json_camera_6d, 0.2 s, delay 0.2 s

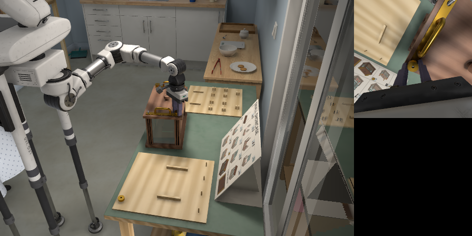R 1 -31 1415, 1 84 55, -57 -44 69, 27. Base. Camera 965, -1 -84 -55
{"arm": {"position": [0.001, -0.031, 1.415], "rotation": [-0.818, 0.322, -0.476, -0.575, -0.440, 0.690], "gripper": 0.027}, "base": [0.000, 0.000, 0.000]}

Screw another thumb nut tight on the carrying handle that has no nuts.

{"arm": {"position": [0.002, -0.032, 1.415], "rotation": [-0.962, -0.141, 0.235, 0.274, -0.529, 0.804], "gripper": 0.014}, "base": [0.000, 0.000, 0.000]}
